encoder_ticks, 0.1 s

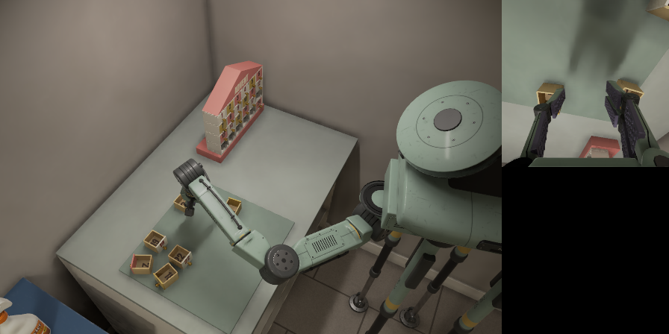R joints -50 96 71 82 -103 -102 53, 786 49 100, 1 -21 -98, 100 2 0, 64. Torso joints 557. Base. Camera 406 774 1255, 18 -62 -76, -97 -26 -1
1474,3135,2861,2978,874,887,2652,64,557,0,0,2048

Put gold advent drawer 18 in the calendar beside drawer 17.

1461,3172,2906,2901,870,875,2830,64,554,0,0,2048
